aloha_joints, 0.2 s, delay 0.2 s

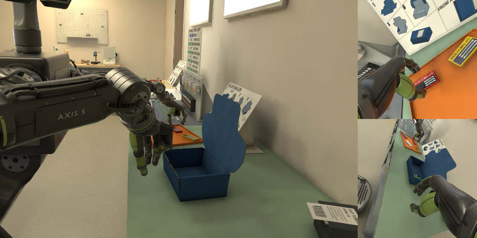R joints 64 96 -56 132 118 -55 -34, 321 -259 209, 9 8 -99, 42 90 11, 30, tips 15 24 124, 23 69 125, 6 70 126, -10 40 66, -21 39 60. L joints 52 66 -51 56 74 -46 -1, 547 617 50, 2 5 -100, -97 -23 -3, 55, tips 15 -11 124, 24 -81 126, 7 -82 125, -9 -40 66, -21 -39 60. Torso joints 454. Base. Camera 273 -841 473, 19 95 -26, 98 -18 4
[0.912, 1.158, -0.899, 0.978, 1.296, -0.797, -0.018, 0.58, 0.015, -0.011, 0.124, 0.024, -0.081, 0.126, 0.007, -0.082, 0.125, -0.009, -0.040, 0.066, -0.021, -0.039, 0.060, 1.120, 1.680, -0.986, 2.312, 2.055, -0.962, -0.598, 0.31, 0.015, 0.024, 0.124, 0.023, 0.069, 0.125, 0.006, 0.070, 0.126, -0.010, 0.040, 0.066, -0.021, 0.039, 0.060, 0.454, 0.000, 0.000, 0.000]

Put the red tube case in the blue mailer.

[0.853, 1.129, -0.901, 0.947, 1.294, -0.727, -0.011, 0.56, 0.015, -0.012, 0.124, 0.024, -0.082, 0.126, 0.007, -0.081, 0.125, -0.010, -0.040, 0.065, -0.021, -0.039, 0.059, 1.120, 1.680, -0.986, 2.312, 2.055, -0.962, -0.598, 0.31, 0.015, 0.024, 0.124, 0.024, 0.069, 0.125, 0.006, 0.069, 0.126, -0.010, 0.040, 0.066, -0.021, 0.040, 0.059, 0.454, 0.000, 0.000, 0.000]
